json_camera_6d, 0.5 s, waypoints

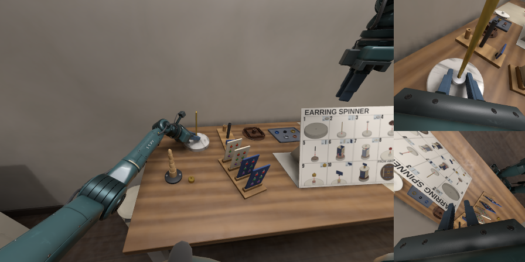R 425 -104 392, 0 83 56, -48 50 -72, 23. L -6 29 712, 67 20 71, 57 47 -67, 30. Base. Head -5 34. Camera 1336, 0 -82 -57
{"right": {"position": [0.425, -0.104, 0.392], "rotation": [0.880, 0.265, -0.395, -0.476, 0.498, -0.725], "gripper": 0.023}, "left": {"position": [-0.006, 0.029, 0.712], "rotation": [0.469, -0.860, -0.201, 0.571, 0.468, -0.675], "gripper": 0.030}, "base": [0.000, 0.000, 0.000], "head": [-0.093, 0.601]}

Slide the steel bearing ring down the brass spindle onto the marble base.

{"right": {"position": [0.425, -0.104, 0.392], "rotation": [0.880, 0.266, -0.394, -0.475, 0.498, -0.725], "gripper": 0.023}, "left": {"position": [-0.005, 0.039, 0.719], "rotation": [0.470, -0.860, -0.199, 0.569, 0.468, -0.676], "gripper": 0.001}, "base": [0.000, 0.000, 0.000], "head": [-0.093, 0.601]}
